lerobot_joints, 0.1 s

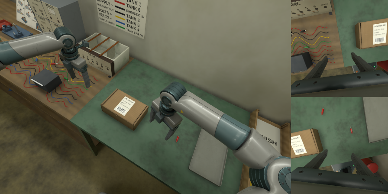R joints 113 31 -101 104 -71 87 -80, 575 -129 1046, 0 0 -100, -50 -86 0, 100. L joints 114 46 -108 84 106 -92 24, 664 363 1047, 0 0 -100, -18 -98 0, 100. Torso joints 653. Base. Camera 244 -118 1687, 59 14 -80, 36 -93 10
{"right_j1.pos": 113.4, "right_j2.pos": 31.5, "right_j3.pos": -101.1, "right_j4.pos": 103.7, "right_j5.pos": -70.7, "right_j6.pos": 86.7, "right_j7.pos": -79.9, "right_grip.pos": 78, "left_j1.pos": 114.0, "left_j2.pos": 46.5, "left_j3.pos": -107.8, "left_j4.pos": 83.5, "left_j5.pos": 106.1, "left_j6.pos": -91.6, "left_j7.pos": 24.5, "left_grip.pos": 78, "t1.pos": 653.4, "forward.pos": 0.0, "left.pos": 0.0, "turn_left.pos": 0.0}

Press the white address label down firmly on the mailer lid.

{"done": true}
